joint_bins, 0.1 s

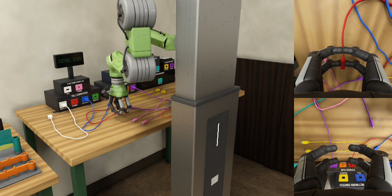R joints -8 -22 57 69 48 -132 -33, 444 -145 145, 0 0 -100, 0 100 0, 24, tips 18 -20 130, 18 20 130, -18 20 130, -18 -20 130. L joints -20 -30 17 106 37 -112 -121, 284 122 34, 0 0 -100, 100 3 0, 0, tips 19 4 129, 18 -5 129, -18 -11 128, -18 11 128. Torso joints 842. Base. Camera -659 762 477, 72 -62 -31, -66 -75 -2

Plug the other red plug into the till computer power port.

128 128 128 128 128 128 128 49 128 128 128 128 128 128 128 128 128 128 128 128 137 135 133 121 132 120 145 0 128 128 128 128 128 128 128 128 128 128 128 128 128 128 128 128
